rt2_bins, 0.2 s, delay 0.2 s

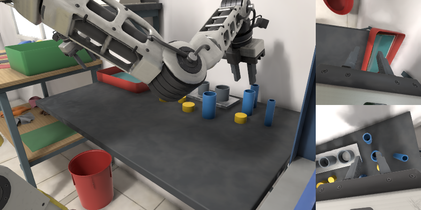R 500 -518 111, 34 -16 -93, -41 -91 1, 39. L 549 111 105, 44 -15 -88, 83 -29 47, 45. Base. Camera -212 -583 335, 82 41 -41, 43 -90 -4

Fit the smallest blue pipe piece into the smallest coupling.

0 111 104 127 128 128 117 182 128 128 128 128 128 128 151 128 128 128
